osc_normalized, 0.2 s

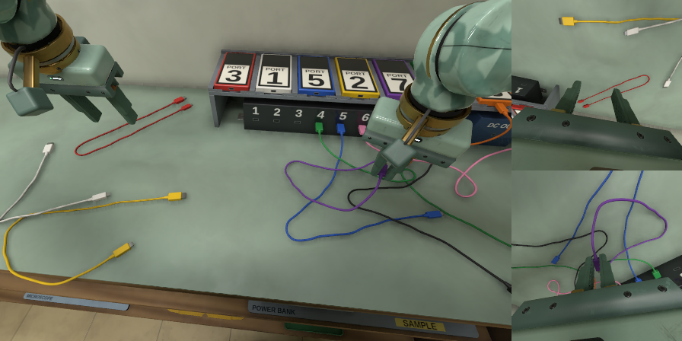R 471 -182 917, 10 -4 -99, 39 92 0, 11. L 503 282 971, 26 0 -97, 0 100 0, 55. Base. Head 6 52. Camera 203 7 1229, 62 6 -78, 10 -100 0

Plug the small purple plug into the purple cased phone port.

[0.232, -0.179, 0.109, -0.004, -0.010, 0.291, 0.99, 0.000, 0.000, 0.000, 0.000, 0.000, 0.000, 0.01, 0.000, 0.000, 0.000, 0.000, 0.000]
